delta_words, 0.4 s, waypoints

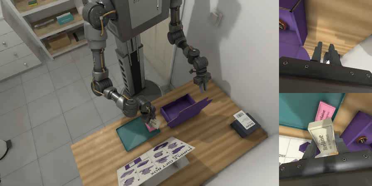R 20 999 378, 26 95 -15, 50 0 87, 48. L 392 992 604, 24 86 -44, 88 -1 47, 20. Base. Camera 1851, -5 86 51, 100 6 0

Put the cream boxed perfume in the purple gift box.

R right 146 down 4 away 82 cw 31 tipright 1 close 4 L right 0 B500500500
